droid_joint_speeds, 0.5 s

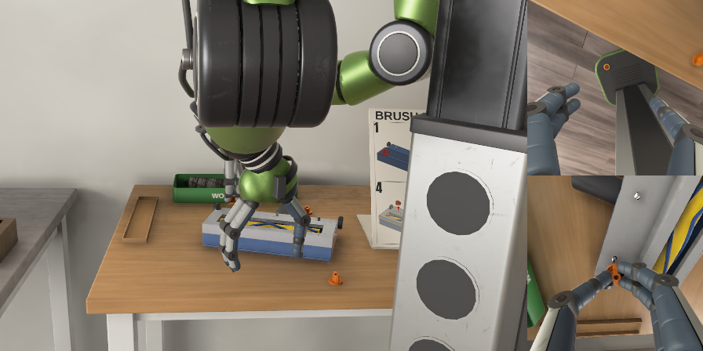R joints -10 1 78 -30 -56 -122, 497 -186 79, -5 4 -100, -81 58 7, 6, tips 0 -12 145, 12 12 147, -12 11 148. L joints -40 -28 108 39 -71 97, 198 40 111, 0 2 -100, -39 -92 -2, 92, tips 0 55 146, 12 -54 147, -12 -54 147. Torso joints 829. Base. Camera -319 632 474, 63 -72 -29, -74 -67 3

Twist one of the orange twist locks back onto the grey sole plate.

[0.05, -0.02, -0.04, 0.02, 0.09, -0.02, 1.00, 0.000, 0.000, 0.000, 0.000, 0.000, 0.000, 0.000, 0.000, 0.000, 0.00, 0.00, 0.00, 0.00, 0.00, 0.00, 0.27, 0.000, 0.000, 0.000, 0.000, 0.000, 0.000, 0.000, 0.000, 0.000, 0.000, 0.000, 0.000, 0.000]
